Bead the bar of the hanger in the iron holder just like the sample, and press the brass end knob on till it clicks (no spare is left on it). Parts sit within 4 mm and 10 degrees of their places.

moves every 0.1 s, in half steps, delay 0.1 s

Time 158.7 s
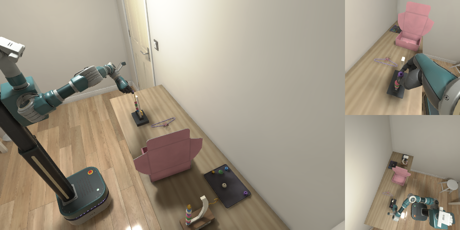C541 R416688543544588519539500408005t516533624i516562626m507545563r490543556l478542551e381622480

R505506498
R499508497
R499508497
R499508497
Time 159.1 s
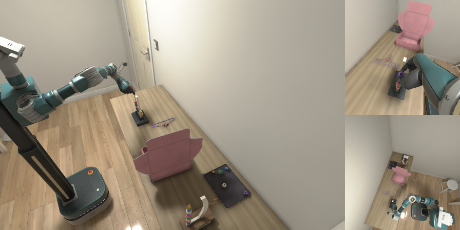C541 R417690542544587520539501408005t516533624i516562626m507545563r490543556l478542551e381623479

R501506498
R499508497
R498510499
hold
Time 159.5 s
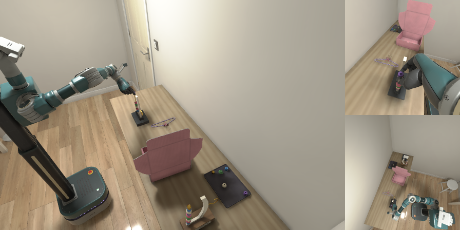C541 R418692542544587520539501408005t516533624i516562626m507545563r490543556l478542551e382624479

hold
hold
hold
hold
R496516499
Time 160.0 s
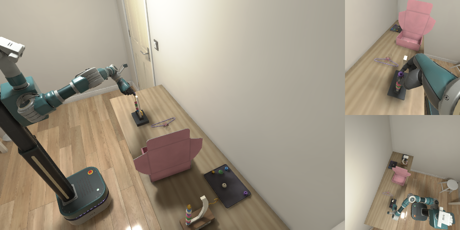C541 R418692542544587520539501408005t516533624i516562626m507545563r490543556l478542551e382624479

R496536500
R496556500
R497562503
R496556500
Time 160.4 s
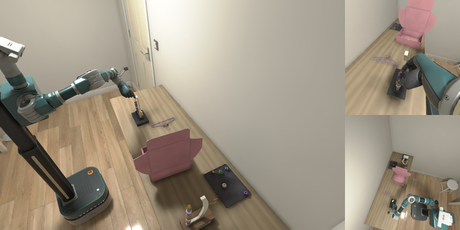C541 R418700542544588519539501408005t516533624i516562626m507545563r490543556l478542551e382628481

R496542500
R496522499
hold
hold
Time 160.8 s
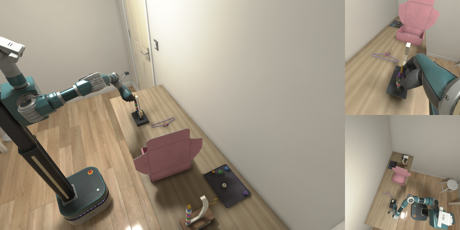C541 R418707542544587520539501408005t516533624i516561625m507545563r490543556l478542551e382633482

R497500501t500509497i501492497
R497502501t500503499i500497499
Rt500499500i500501500
Rt500499500i500502500
Rt500499500i500502500
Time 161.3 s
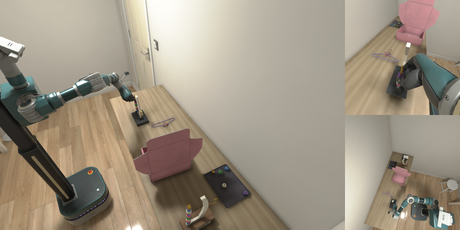C541 R417708543544587520539501408007t515531624i515562625m507545563r490543556l478542551e382633482

Rt500498500i500503500
Rt500494500i500506500m500500502r500499501l500499501
R496498499t500492500i500506500r500499502
R479494492t500495500m500498507r500498506l501498505
